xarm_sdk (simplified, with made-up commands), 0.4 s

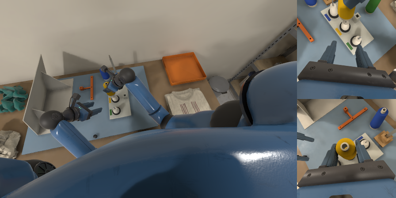R 491 134 202, 36 58 -73, 85 -52 0, 49. L 389 226 175, 42 -48 -77, -76 -65 0, 54. Base. Camera 79 0 792, 41 -12 -90, -27 -96 1
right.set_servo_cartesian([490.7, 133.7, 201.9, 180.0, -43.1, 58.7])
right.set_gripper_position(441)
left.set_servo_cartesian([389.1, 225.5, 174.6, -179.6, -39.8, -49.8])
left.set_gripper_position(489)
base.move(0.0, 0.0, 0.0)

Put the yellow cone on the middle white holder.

right.set_servo_cartesian([486.0, 130.2, 192.3, 180.5, -43.0, 58.8])
right.set_gripper_position(386)
left.set_servo_cartesian([389.3, 225.7, 174.4, -179.6, -39.8, -49.8])
base.move(0.0, 0.2, 0.0)
